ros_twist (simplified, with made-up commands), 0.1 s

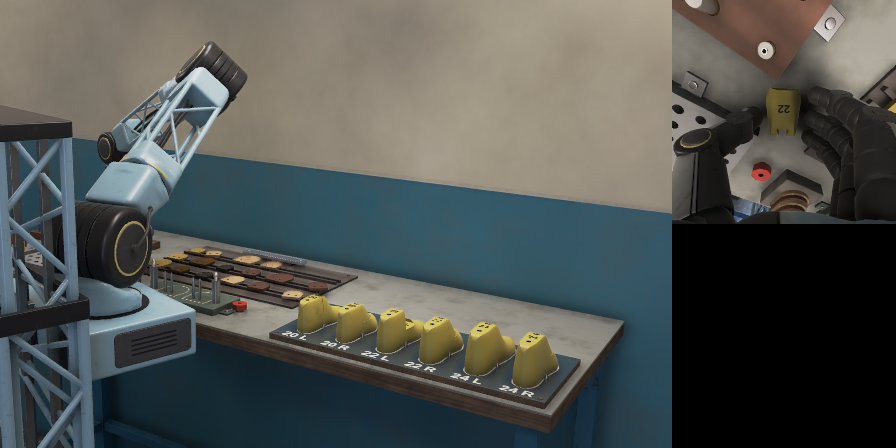R 426 639 27, 0 -1 -100, 76 -65 0, 50, tips 0 -37 176, 30 35 178, 0 36 178, -30 35 178. Base. Camera -521 -1236 594, 65 72 -23, 75 -66 3

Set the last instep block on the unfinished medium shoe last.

twist: {linear: {x: 0.000, y: 0.000, z: 0.000}, angular: {x: 0.00, y: 0.00, z: 0.00}}
gripper: {position: 0.050}
thumb: {thumb_x: 0.000, thumb_y: 0.000, thumb_z: 0.000}
index: {index_x: 0.000, index_y: 0.000, index_z: 0.000}
middle: {middle_x: 0.000, middle_y: 0.000, middle_z: 0.000}
ring: {ring_x: 0.000, ring_y: 0.000, ring_z: 0.000}
cmd_vel: {linear: {x: 0.000, y: 0.000}, angular: {z: 0.00}}
